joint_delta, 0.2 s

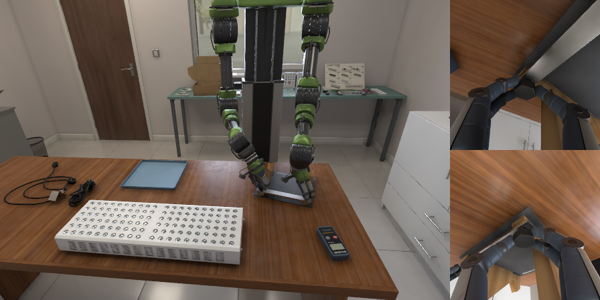R joints -8 3 84 36 -61 149, 496 -69 52, -18 26 -95, -82 -58 0, 25, tips 0 -24 145, 12 18 146, -12 18 147. L joints -17 34 41 1 -110 34, 570 117 50, 9 32 -94, -98 -16 -15, 25, tips 0 24 144, 12 -17 147, -12 -19 147. Torso joints 697. Base. Camera 1424 -205 704, -89 -2 -45, -1 100 -3

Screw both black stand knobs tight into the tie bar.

R502503498503498491485t500510497i500493498m500490497 L499500500499498507486t500490497i500509497m500509497 B500500500
